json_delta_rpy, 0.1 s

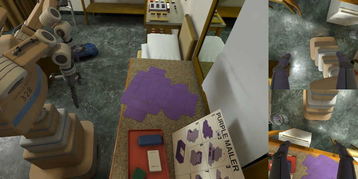R 339 -68 208, 0 0 -100, 0 100 0, 126, tips 0 -74 146, 0 74 147. L 297 179 187, 0 0 -100, 0 -100 0, 126, tips 0 75 146, 0 -74 147. Base. Camera 548 -591 785, 9 66 -75, 99 -14 0

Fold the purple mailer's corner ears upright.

{"right": {"position": {"x": -0.1, "y": -0.3, "z": 0.0}}, "left": {"position": {"x": -0.1, "y": -0.3, "z": 0.1}}, "base": {"forward": 16.1, "left": 14.3, "turn_left": -0.7}}
